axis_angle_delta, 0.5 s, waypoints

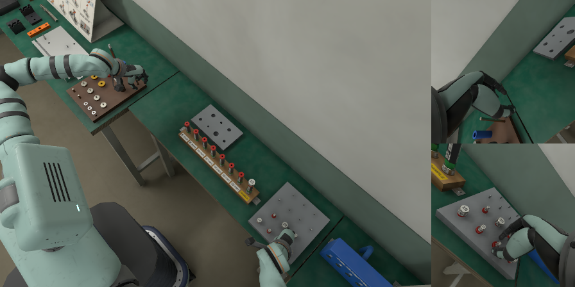R 501 -357 838, 1 1 -100, 100 0 1, 10, tips 13 23 104, 13 55 105, 5 36 63. L 520 377 952, 0 0 -100, -100 1 0, 17, tips 13 -19 104, 13 -60 106, 5 -37 62. Base. Camera 245 -327 1836, 31 33 -89, 72 -69 0

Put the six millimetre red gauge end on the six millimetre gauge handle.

right position: 0.0 0.0 -0.3; gripper: 0.8; thumb: 0.0 0.1 0.0; index: 0.0 -0.1 0.0; middle: 0.0 0.0 0.0
left position: 0.0 0.0 0.0; rotation: -0.81 0.59 0.01 0.1; gripper: 1.7; thumb: 0.0 0.0 0.0; index: 0.0 0.1 0.0; middle: 0.0 0.0 0.0
base: 0.0 0.0 0.0
